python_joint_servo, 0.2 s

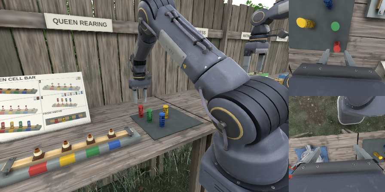R joints 18 -16 17 116 -16 79 1, 279 -281 265, 0 0 -100, 0 100 0, 110. L joints -6 47 -2 71 -21 65 14, 583 188 101, 0 0 -100, 0 100 0, 47. Torso joints 524. Base. Camera -71 500 339, 85 -44 -28, -47 -88 -3
right.servo_j([0.314, -0.281, 0.288, 2.019, -0.275, 1.387, 0.015])
right.gripper.move(0.110)
left.servo_j([-0.101, 0.825, -0.030, 1.232, -0.360, 1.142, 0.239])
left.gripper.move(0.047)
torso.move(0.524)
base.move(0.000, 0.000, 0.000)

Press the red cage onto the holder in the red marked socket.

left.servo_j([-0.100, 0.827, -0.031, 1.240, -0.361, 1.132, 0.240])
